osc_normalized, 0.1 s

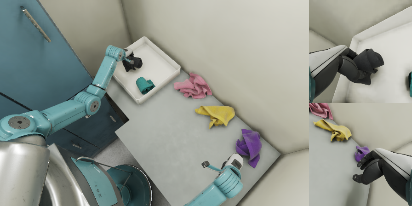R 582 -285 908, 0 0 -100, 100 -1 0, 29, tips 15 25 124, 21 69 125, 4 69 125. L 612 486 879, -1 -1 -100, -80 -60 1, 19, tips 15 -28 125, 21 -62 125, 4 -62 126. Base. Camera 323 -181 1744, 23 37 -90, 76 -64 -7

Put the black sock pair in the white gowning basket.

[0.000, 0.000, 0.000, 0.000, 0.000, 0.000, 0.39, 0.000, 0.000, 0.000, 0.000, 0.000, 0.000, 0.000, 0.000, 0.000, -0.025, -0.018, -0.038, -0.010, 0.015, 0.001, 0.64, 0.000, 0.000, 0.000, 0.000, 0.000, 0.000, 0.000, 0.000, 0.000, 0.000, 0.000, 0.000]
